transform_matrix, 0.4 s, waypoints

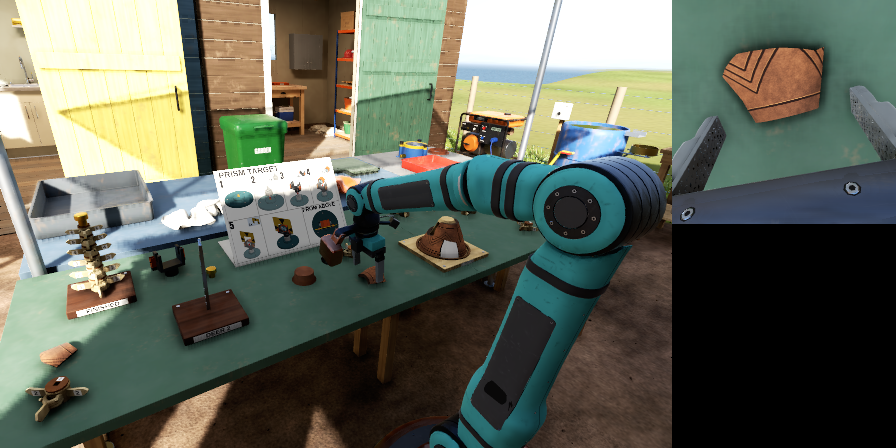R 488 -143 39, -3 -11 -99, -97 23 0, 99. Base. Camera -80 592 599, 63 -66 -41, -71 -70 3
matrix: -0.228 -0.973 -0.028 0.488 -0.967 0.230 -0.111 -0.143 0.115 0.002 -0.993 0.039; gripper: 0.099
base: 0.000 0.000 0.000

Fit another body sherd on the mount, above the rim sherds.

matrix: -0.228 -0.973 -0.027 0.488 -0.967 0.230 -0.107 -0.144 0.110 0.002 -0.994 0.014
base: 0.000 0.001 0.000
